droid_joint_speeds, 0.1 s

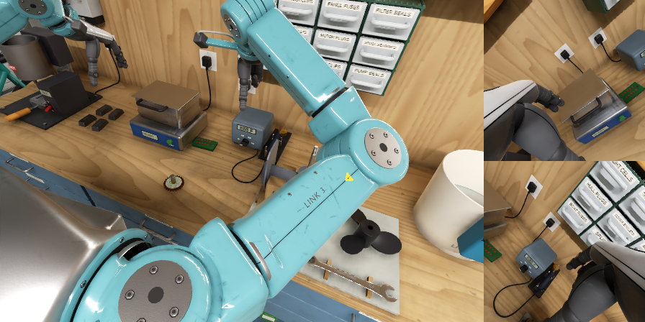R joints 96 38 -61 101 64 -99 54, 535 -185 345, 0 0 -100, 100 0 0, 71, tips 15 -12 123, 15 104 124, 6 43 76. L joints 97 43 -63 105 66 -98 55, 521 200 341, 0 0 -100, -100 0 0, 96, tips 15 12 123, 21 -106 124, 4 -106 125. Torso joints 364. Base. Camera 1 -316 643, 70 19 -69, 29 -96 4

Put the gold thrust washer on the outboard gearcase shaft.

[-0.29, 0.60, 0.22, 0.70, 0.26, 0.07, 0.03, 0.43, 0.000, 0.036, 0.002, 0.002, -0.053, -0.012, 0.000, 0.000, 0.000, 0.00, 0.00, 0.00, 0.00, 0.00, 0.01, -0.01, 0.00, 0.000, 0.000, 0.000, 0.000, 0.000, 0.000, 0.000, 0.000, 0.000, 0.000, 0.000, 0.000, 0.00]
